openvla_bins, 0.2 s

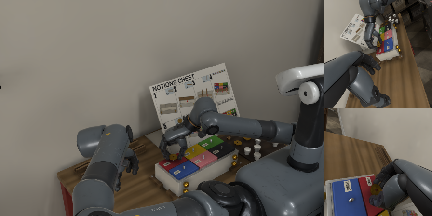R 41 174 1347, -1 87 50, -99 -8 12, 26, tips 17 24 124, 25 66 124, 6 65 124, -13 42 58. L -111 207 1096, 0 86 50, -43 45 -78, 66, tips 17 -6 124, 27 -88 125, 6 -88 125, -13 -40 67. Base. Camera 936, 0 -87 -50

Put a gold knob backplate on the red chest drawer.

128 130 129 128 128 128 29 128 128 128 128 128 128 128 128 128 128 128 128 128 128 128 128 128 128 175 128 128 128 128 128 128 128 128 128 128 128 128 128 128 128
